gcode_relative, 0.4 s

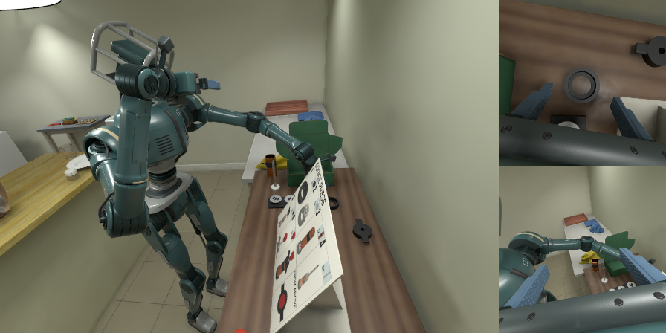R 359 -97 575, -6 95 -29, 100 8 6, 110. L 677 183 68, 41 6 -91, 15 -99 0, 91. Base. Camera 771 -647 698, -40 77 -50, 91 39 -13

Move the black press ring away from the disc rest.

T2 G91 G1 X2.4 Y0.5 Z-5.8
